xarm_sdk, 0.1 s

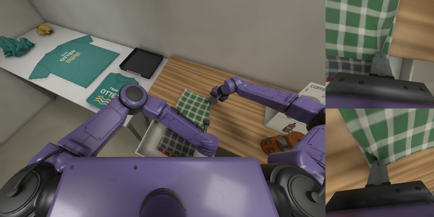R 530 -337 878, 22 13 -97, 51 83 22, 2. L 264 -209 877, 34 -16 -93, -44 -90 -1, 2. Base. Head 0 62. Camera 114 0 1521, 47 0 -88, 0 -100 0
right.set_servo_cartesian([530.3, -337.1, 877.6, 166.9, 6.6, 146.9])
right.set_gripper_position(20)
left.set_servo_cartesian([264.2, -209.5, 877.2, -179.7, -21.9, -25.9])
left.set_gripper_position(18)
base.move(0.0, 0.0, 0.0)
head.move(0.1, 62.0)

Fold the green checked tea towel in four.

right.set_servo_cartesian([533.4, -339.3, 875.4, 167.0, 6.5, 147.0])
right.set_gripper_position(6)
left.set_servo_cartesian([268.3, -210.7, 877.1, -179.7, -21.9, -25.9])
left.set_gripper_position(35)
